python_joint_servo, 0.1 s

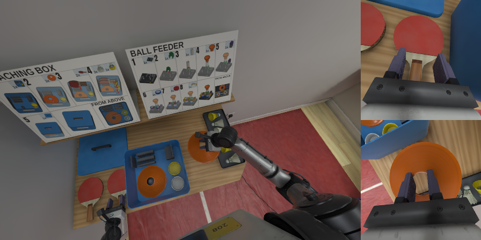R joints -11 33 -18 124 43 -78 141, 324 -195 1032, 18 42 -89, 94 -34 3, 26. L joints -8 56 -72 92 -75 -50 -45, 229 360 873, 84 -7 -53, -8 -100 0, 56. Torso joints 618. Base. Head -21 67. Camera 215 -21 1743, 37 -14 -92, -35 -94 0
right.servo_j([-0.186, 0.570, -0.320, 2.162, 0.743, -1.356, 2.458])
right.gripper.move(0.026)
left.servo_j([-0.132, 0.983, -1.256, 1.612, -1.306, -0.880, -0.780])
left.gripper.move(0.056)
torso.move(0.618)
base.move(0.000, 0.000, 0.000)
head.move(-0.359, 1.162)

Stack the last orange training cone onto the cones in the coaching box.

right.servo_j([-0.112, 0.576, -0.446, 2.255, 0.789, -1.509, 2.394])
right.gripper.move(0.028)
left.servo_j([-0.132, 0.984, -1.255, 1.612, -1.306, -0.880, -0.780])
